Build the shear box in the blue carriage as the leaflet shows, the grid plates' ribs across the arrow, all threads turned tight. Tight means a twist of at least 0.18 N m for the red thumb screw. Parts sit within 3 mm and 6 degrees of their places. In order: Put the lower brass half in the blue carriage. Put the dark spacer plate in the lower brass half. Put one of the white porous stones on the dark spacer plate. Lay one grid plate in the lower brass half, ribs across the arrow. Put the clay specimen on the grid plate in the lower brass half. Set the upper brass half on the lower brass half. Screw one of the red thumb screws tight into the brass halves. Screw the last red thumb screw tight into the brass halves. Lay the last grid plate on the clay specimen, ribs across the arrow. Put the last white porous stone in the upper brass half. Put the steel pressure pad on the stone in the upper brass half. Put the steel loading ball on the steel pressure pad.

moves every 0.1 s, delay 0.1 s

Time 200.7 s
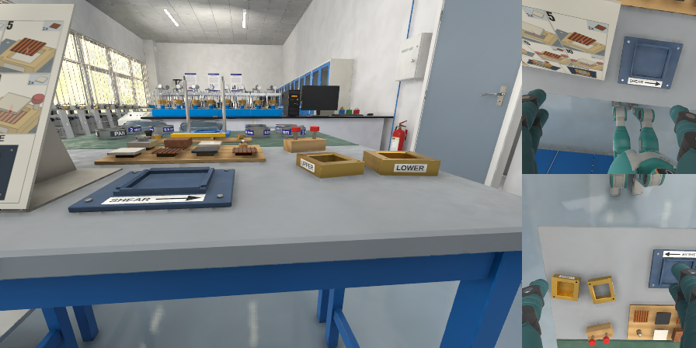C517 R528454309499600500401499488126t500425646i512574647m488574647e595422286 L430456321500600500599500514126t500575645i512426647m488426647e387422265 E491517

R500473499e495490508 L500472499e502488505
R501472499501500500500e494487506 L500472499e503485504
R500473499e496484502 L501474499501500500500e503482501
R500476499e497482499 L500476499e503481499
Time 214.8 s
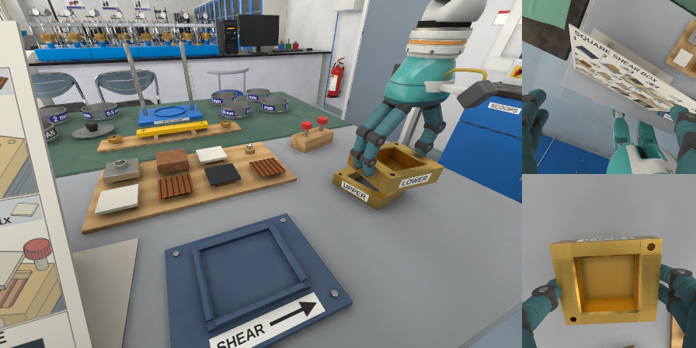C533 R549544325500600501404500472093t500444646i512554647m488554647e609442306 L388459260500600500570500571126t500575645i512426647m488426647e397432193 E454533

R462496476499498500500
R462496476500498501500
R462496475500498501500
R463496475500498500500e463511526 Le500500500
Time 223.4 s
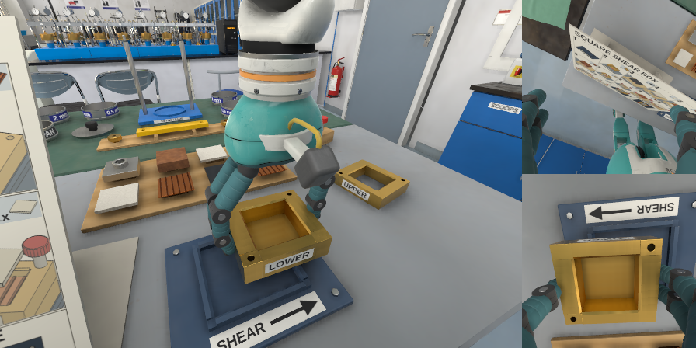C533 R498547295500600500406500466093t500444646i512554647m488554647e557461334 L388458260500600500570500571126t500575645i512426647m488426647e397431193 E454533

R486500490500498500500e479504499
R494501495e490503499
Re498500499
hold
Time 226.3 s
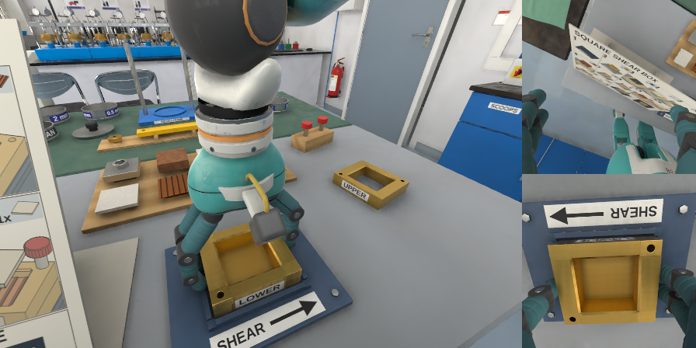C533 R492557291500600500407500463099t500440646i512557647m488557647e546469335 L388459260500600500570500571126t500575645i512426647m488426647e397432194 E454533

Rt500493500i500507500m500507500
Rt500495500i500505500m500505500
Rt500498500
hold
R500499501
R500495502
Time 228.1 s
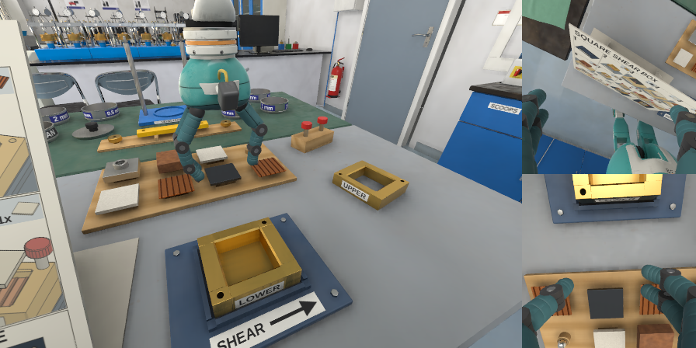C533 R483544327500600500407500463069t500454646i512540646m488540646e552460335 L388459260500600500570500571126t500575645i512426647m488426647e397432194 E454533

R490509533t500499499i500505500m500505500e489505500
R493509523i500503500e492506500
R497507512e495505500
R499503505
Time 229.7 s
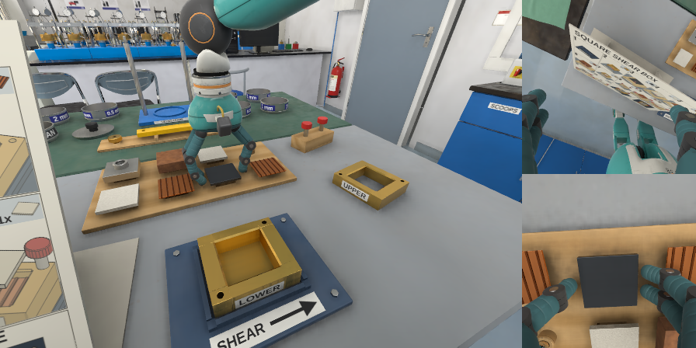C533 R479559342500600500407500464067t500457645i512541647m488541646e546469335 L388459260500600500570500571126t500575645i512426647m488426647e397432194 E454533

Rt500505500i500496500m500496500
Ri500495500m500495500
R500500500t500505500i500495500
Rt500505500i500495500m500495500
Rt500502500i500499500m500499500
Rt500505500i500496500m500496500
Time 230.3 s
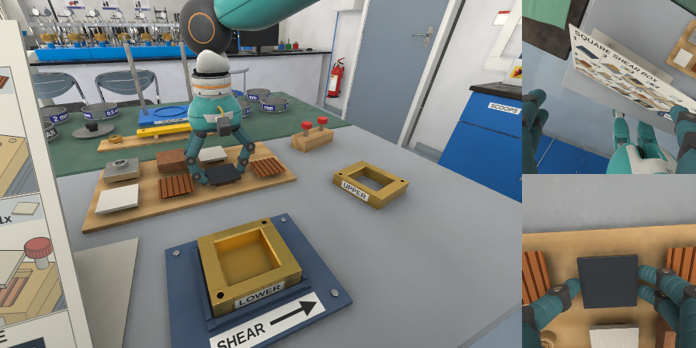C533 R479559342500600500407500464057t500462645i512537647m488537646e546469335 L388459260500600500570500571126t500575645i512426647m488426647e397432194 E454533

Rt500509499i500494499m500494499
Rt500510499i500493499m500493499
Rt500511499i500491499m500491499
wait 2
R500496498t500510498
R501491495
R504484486
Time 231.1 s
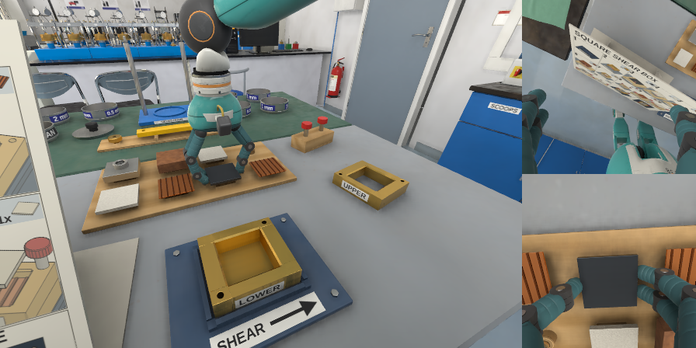C533 R479558342500600500407500464055t500464646i512536647m488536646e547468335 L388459260500600500570500571126t500575645i512426647m488426647e397432193 E454533

R508479475500500499500
R511479464e510483500
R513484455e509485500
R515491450
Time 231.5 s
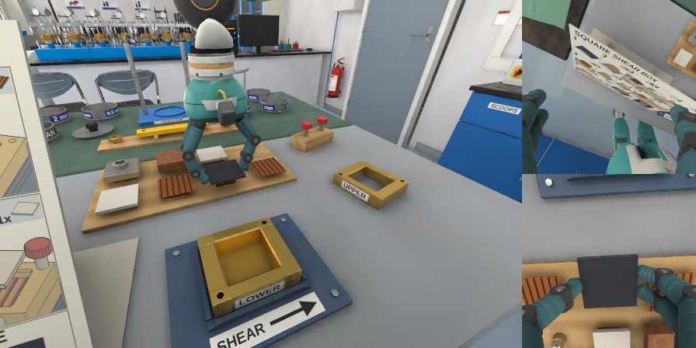C533 R482550329500600500407500464055t500464645i512536647m488536646e550463335 L388459260500600500570500571126t500575645i512426647m488426647e397432193 E454533

R516497448
R515499448
R515500448500499500500
R513502454
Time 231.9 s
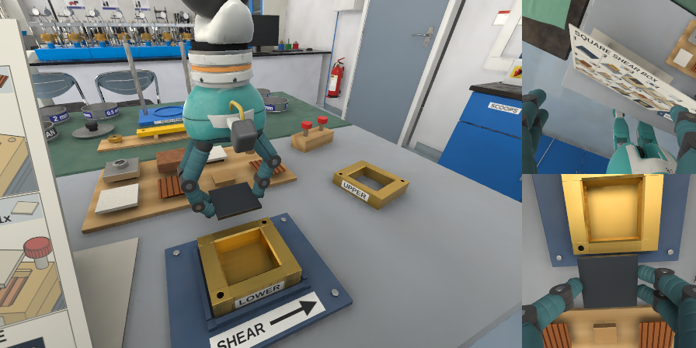C533 R489548304500600501407500463055t500464645i512536647m488536646e551462335 L388459260500600500570500571126t500575645i512426647m488426647e397432194 E454533

R511505463
R507506476e490505500
R504505488
R501503496
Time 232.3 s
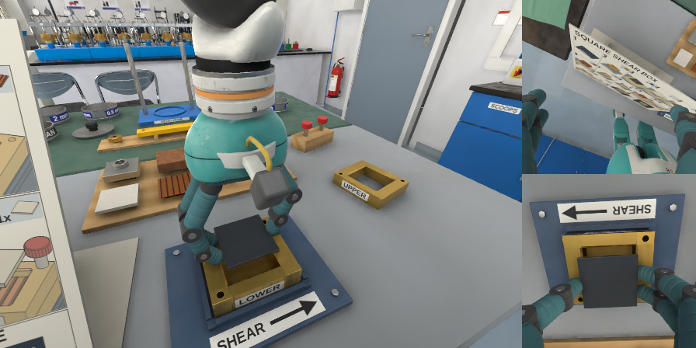C533 R492550292500600500407500463055t500464645i512536647m488536646e547464335 L388459260500600500570500571126t500575645i512426647m488426647e397431194 E454533

hold
R500500500
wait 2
R500500499
hold
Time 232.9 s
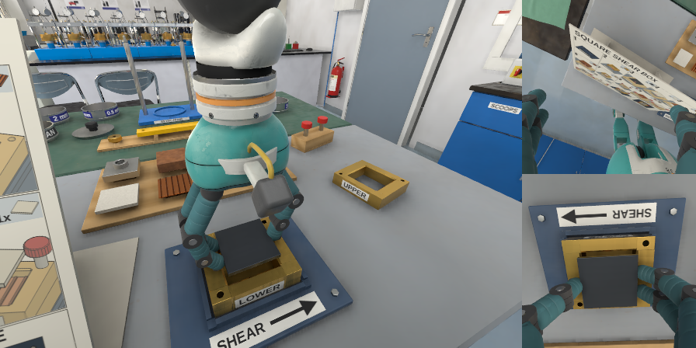C533 R492551292500600500407500463055t500464645i512536647m488536646e547464335 L388459260500600500570500571126t500575645i512426647m488426647e397431194 E454533

R500501499
R500503499
R500504500
R500504500t500508498i500494499m500494499
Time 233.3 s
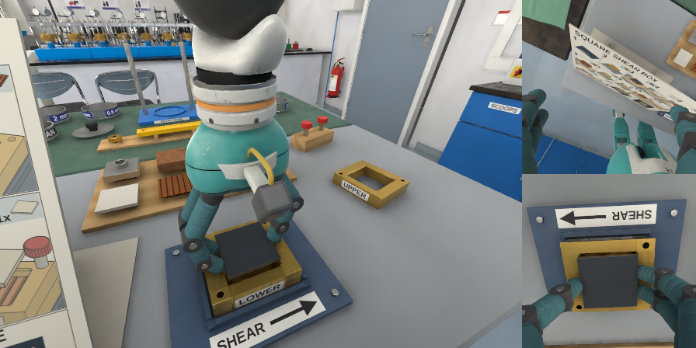C533 R492552291500600500407500463055t500464645i512536646m488536646e546465335 L388459260500600500570500571126t500575645i512426647m488426647e397431194 E454533

R500500500t500503500i500498500m500498500
Rt500499500i500501500m500501500
Rt500498500i500503500m500503500
Rt500497500i500504500m500504500
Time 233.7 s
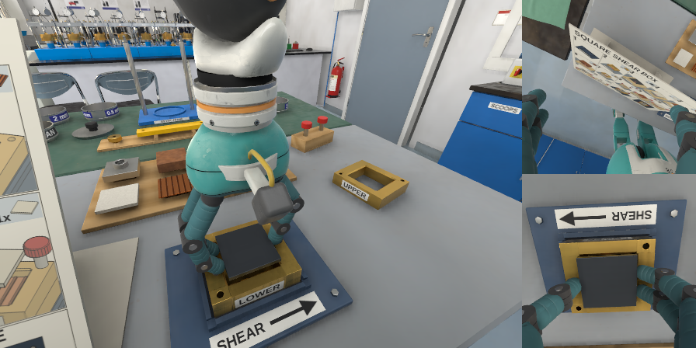C533 R492552291500600500407500463058t500461646i512536646m488537646e546465335 L388459260500600500570500571126t500575645i512426647m488426647e397432194 E454533

Rt500497500i500505500m500505500
Rm500503500
Rt500496500i500505500m500504500
R501498500t500496500i500504500m500504500
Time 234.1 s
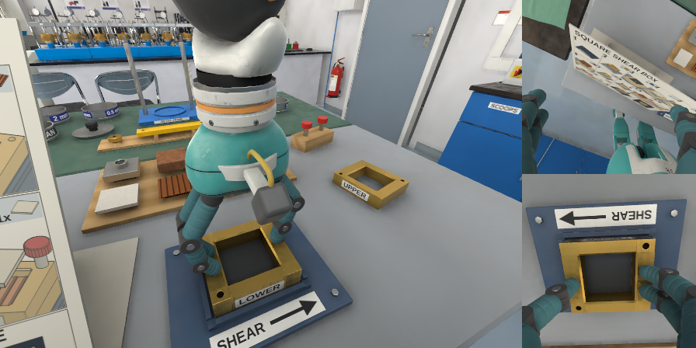C533 R492552291500600500407500463064t500459646i512540646m488541646e546465335 L388459260500600500570500571126t500575645i512426647m488426647e397432194 E454533

R503496501i500504500m500503500
R508497502t500498500i500502500
R513498503
R516500504
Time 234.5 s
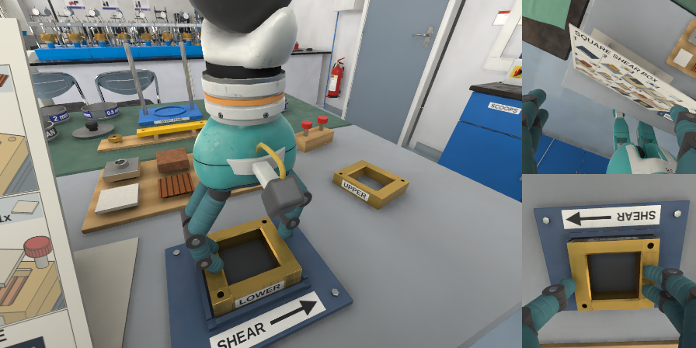C533 R495550292500600500407500463071t500456646i512544646m488543646e548464335 L388459260500600500570500571126t500575645i512426647m488426647e397431194 E454533

R515501504
R510502503
R505503501
hold
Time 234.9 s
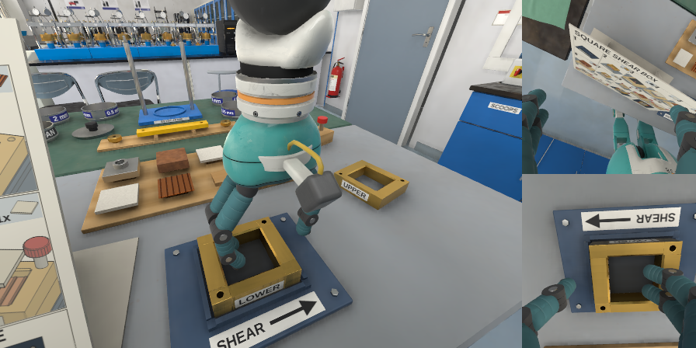C533 R500551293500600500407500463071t500455646i512544646m488543646e555464335 L388459260500600500570500571126t500575645i512426647m488426647e397431194 E454533

hold
hold
R500501500
R500503501
R500505500
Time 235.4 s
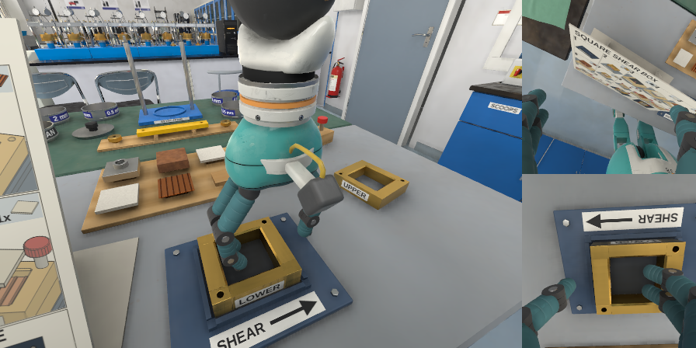C533 R500552293500600500407500463071t500455646i512544646m488543646e555464335 L388459260500600500570500571126t500575645i512426647m488426647e397431194 E454533

R500505500
R500504500
R500504500
R500504500
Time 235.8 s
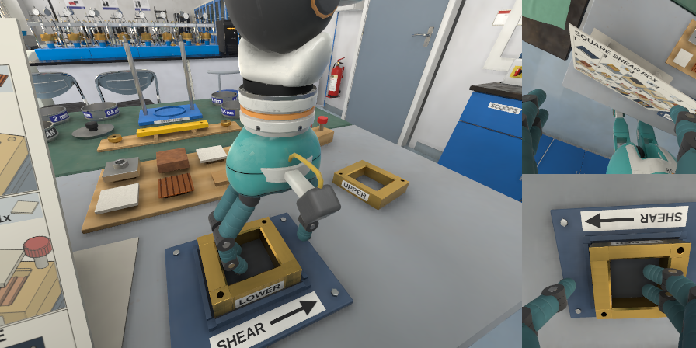C533 R500554293500600500407500463071t500455646i512544646m488543646e554465335 L388459260500600500570500571126t500575645i512426647m488426647e397431194 E454533

R500505500
R500505500
R500504500
R499504500
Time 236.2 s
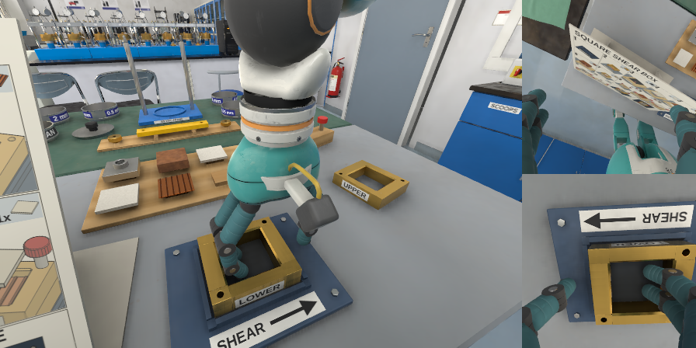C533 R500556293500600500407500463071t500455646i512544646m488543646e554467335 L388459260500600500570500571126t500575645i512426647m488426647e397431194 E454533

R499504500
R500503500
hold
hold
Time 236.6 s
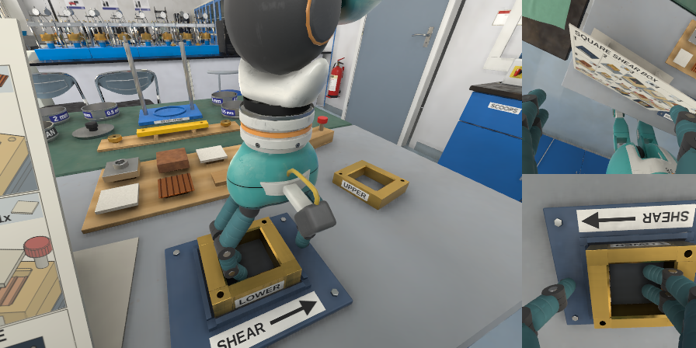C533 R500557293500600500407500463071t500455646i512544646m488543646e554467335 L388459260500600500570500571126t500575645i512426647m488426647e397432194 E454533

R500495500
R500487500i500500501
R500476501
R499468502500502500500
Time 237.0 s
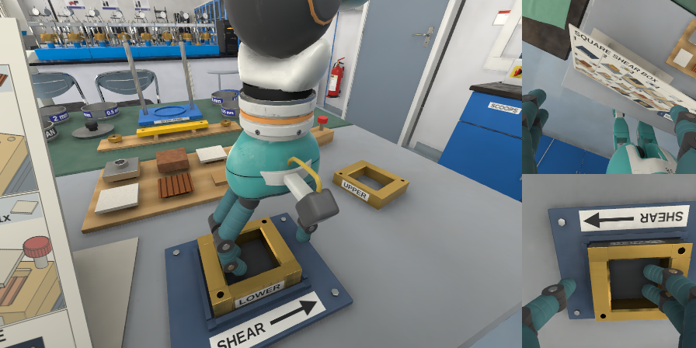C533 R500553293500600500407500463071t500455646i512544647m488544646e554466335 L388459260500600500570500571126t500575645i512426647m488426647e397432194 E454533

R492471508500507500500t500504500i500497500m500497500
R483480516500514499500t500502500m500498500
R473492526500522499500t500504500m500497500e489493500
R465501534500528500500t500499500i500499500m500500501e484500500
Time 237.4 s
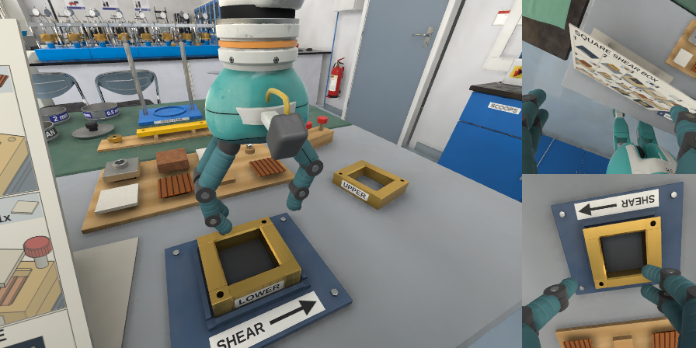C533 R495542298501600500403501478067t500457646i512542647m488542646e556459334 L388459260500600500570500571126t500575645i512426647m488426647e397431194 E454533

R461507538500531500500t500499500m500501500e481506500
R461508539500532500500m500501500e478509500
R461508538501532501500e476510499
R460508537501532501500e473511498
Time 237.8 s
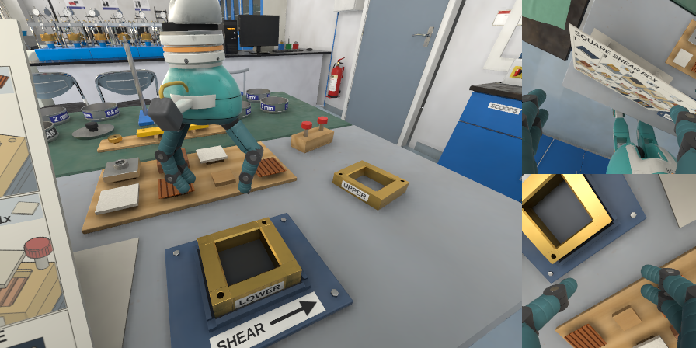C533 R477546317501600500405501530068t500457646i512542647m488542647e544462335 L388459260500600500570500571126t500575645i512426647m488426647e397432194 E454533

R458506531501532501500e468510495
R456506521501532501500e463511492
R451503508501532501500e457510488
R449502498501531500500e453509484
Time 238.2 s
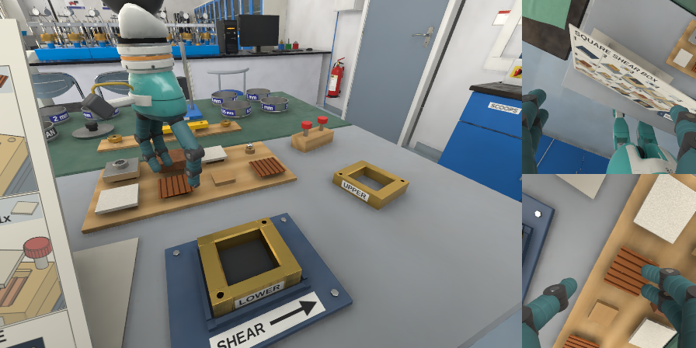C533 R460548327501600500426501567068t500457646i512542647m488542647e533465333 L388459260500600500570500571126t500575645i512426647m488426647e397432193 E454533

R451502492501529500500
R457502491501525501500
R470502493501517501500
R484503496500510501500
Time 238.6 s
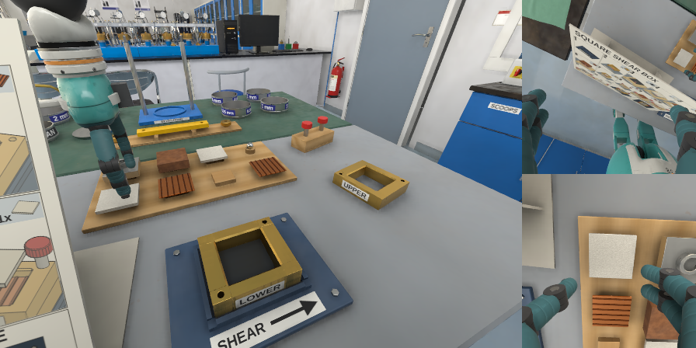C533 R441549324501600500458500591068t500457646i512542647m488542647e514470325 L388459260500600500570500571126t500575645i512426647m488426647e397432194 E454533

R494503499
hold
hold
hold
hold
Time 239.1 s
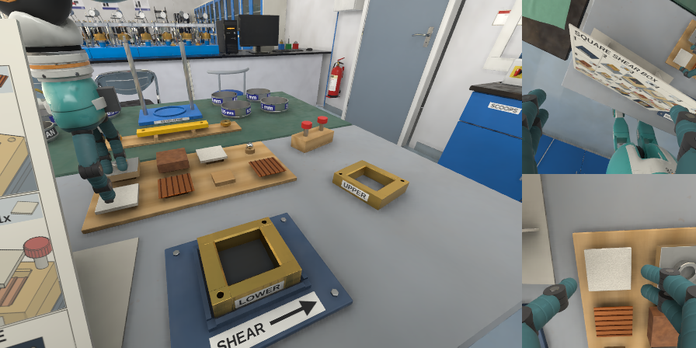C533 R438550324500600500463500593068t500457646i512542647m488542647e510471323 L388459260500600500570500571126t500575645i512426647m488426647e397432194 E454533

hold
R500500501
hold
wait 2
R500506499
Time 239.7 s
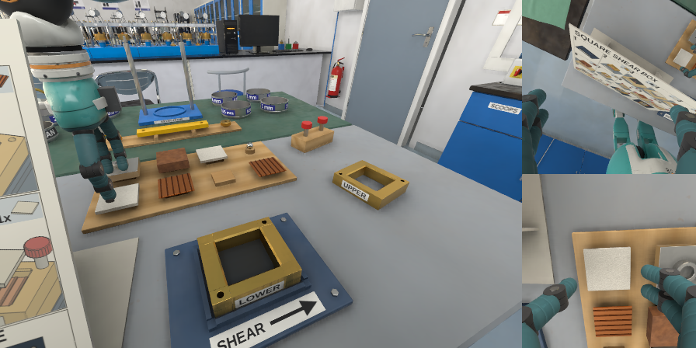C533 R438550324500600500463500593068t500457646i512542647m488542647e510471323 L388459260500600500570500571126t500575645i512426647m488426647e397432194 E454533

R500512499501501500500
R500517499
R499519499
R500515499
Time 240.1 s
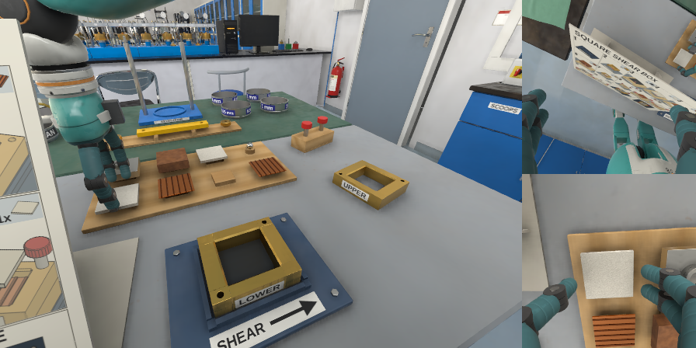C533 R438557324500600501464500593068t500457646i512542647m488542647e509475322 L388459260500600500570500571126t500575645i512426647m488426647e397432194 E454533

R500508500
R500503500
hold
hold
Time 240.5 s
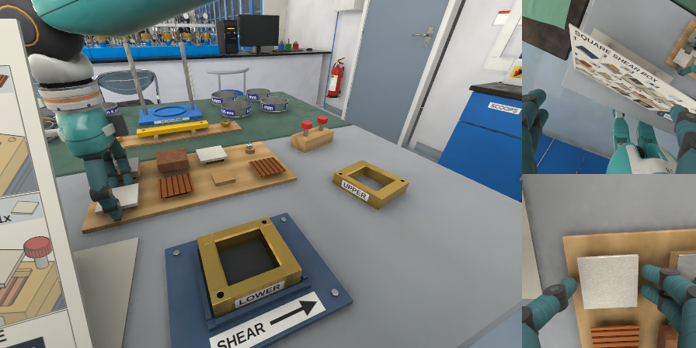C533 R438559324500600501464499593068t500457646i512542647m488542647e509476322 L388459260500600500570500571126t500575645i512426647m488426647e397432194 E454533

Rt500504500i500496500m500496500
Rt500505500i500495500m500495500
Rt500505500m500495500
Rt500505500i500495500m500495500
Rt500501500i500499500m500499500
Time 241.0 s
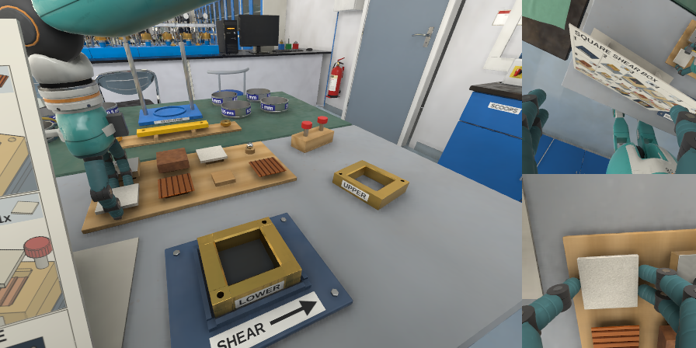C533 R438559324500600501464499593059t500461646i512538647m488538647e509476322 L388459260500600500570500571126t500575645i512426647m488426647e397432194 E454533

Rt500504500i500497500m500497500
Rt500508499i500494499m500495499
Rt500511498i500492499m500492499
hold
Rt500511498i500491499m500491499
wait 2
R502496500
R505492501499500500500
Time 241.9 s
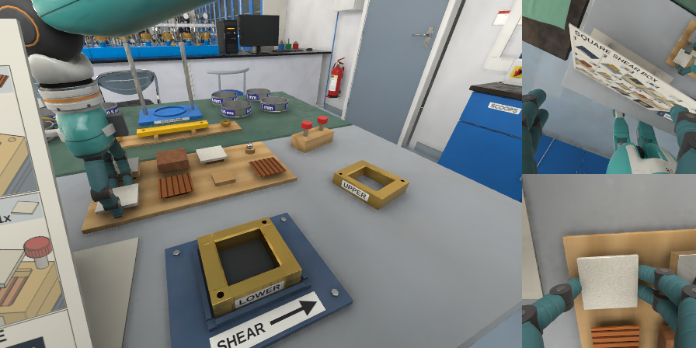C533 R438559324500600501464499593055t500464645i512536647m488536646e509476322 L388459260500600500570500571126t500575645i512426647m488426647e397432194 E454533

R514486504e514487510
R526483506e524482516
R537480509
R545481509
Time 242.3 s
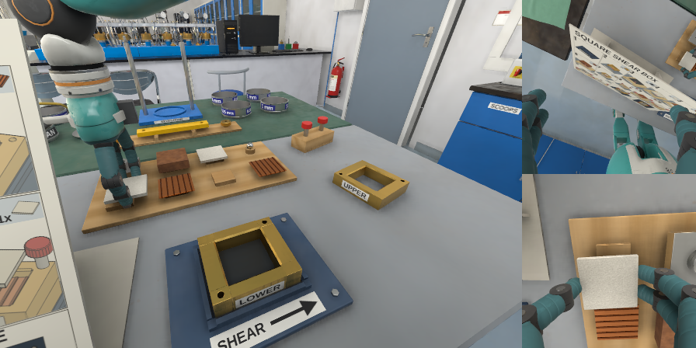C533 R444553325500600500464500593055t500464645i512536647m488536646e515471326 L388459260500600500570500571126t500575645i512426647m488426647e397432193 E454533

R547483505
R545488496
R541494483
R537498471
